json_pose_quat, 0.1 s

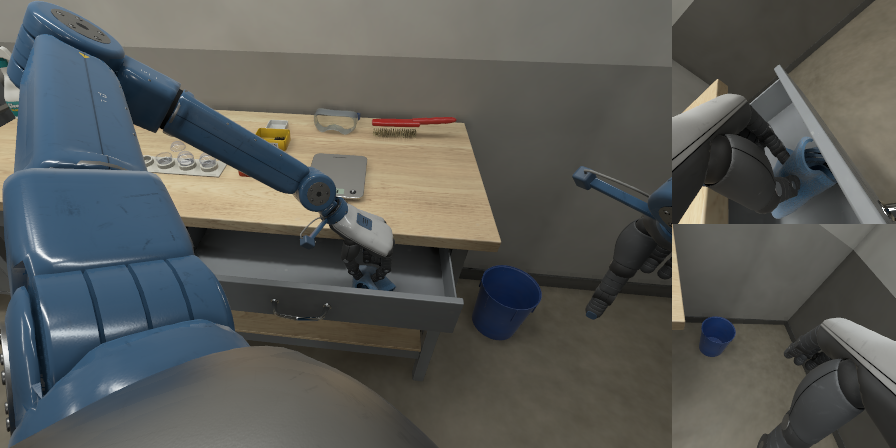R 699 84 1039, 0 0 -100, 100 0 0, 136, tips 21 -16 175, 30 148 177, 6 149 178, -18 150 173, -40 147 146. L 525 483 811, 4 3 -100, -71 71 -1, 6, tips 21 -47 176, 23 -86 177, 9 -63 93, -14 -59 83, -31 -58 75. Camera 108 71 1498, 46 59 -67, 79 -62 0
{"right": {"position": [0.699, 0.084, 1.039], "rotation": [0.000, 0.707, 0.707, -0.001], "gripper": 0.136, "thumb": [0.021, -0.016, 0.175], "index": [0.030, 0.148, 0.177], "middle": [0.006, 0.149, 0.178], "ring": [-0.018, 0.150, 0.173], "little": [-0.040, 0.147, 0.146]}, "left": {"position": [0.525, 0.483, 0.811], "rotation": [0.024, -0.384, 0.923, 0.006], "gripper": 0.006, "thumb": [0.021, -0.047, 0.176], "index": [0.023, -0.086, 0.177], "middle": [0.009, -0.063, 0.093], "ring": [-0.014, -0.059, 0.083], "little": [-0.031, -0.058, 0.075]}}

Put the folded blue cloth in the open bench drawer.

{"right": {"position": [0.699, 0.084, 1.037], "rotation": [0.000, 0.707, 0.707, -0.002]}, "left": {"position": [0.525, 0.481, 0.811], "rotation": [0.021, -0.384, 0.923, 0.006], "gripper": 0.005, "thumb": [0.022, -0.047, 0.176], "index": [0.022, -0.086, 0.177], "middle": [0.009, -0.062, 0.099], "ring": [-0.014, -0.058, 0.088], "little": [-0.030, -0.057, 0.079]}}
